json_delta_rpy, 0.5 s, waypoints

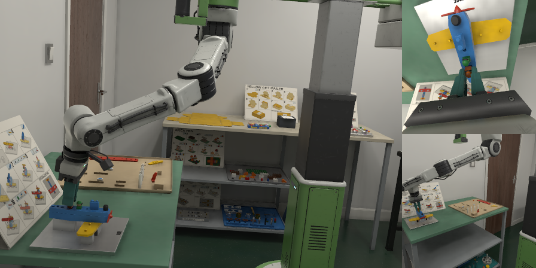R 704 434 102, 16 -14 -98, 3 99 -13, 15. Base. Camera 382 1546 528, -2 -98 -20, -100 0 7

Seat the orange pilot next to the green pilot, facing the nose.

{"arm": {"position": {"x": -0.5, "y": 0.8, "z": -2.1}, "rotation": {"roll": 2.7, "pitch": 3.4, "yaw": 0.1}, "grip": 0.00}, "base": {"forward": -0.1, "left": 0.0, "turn_left": 0.0}}
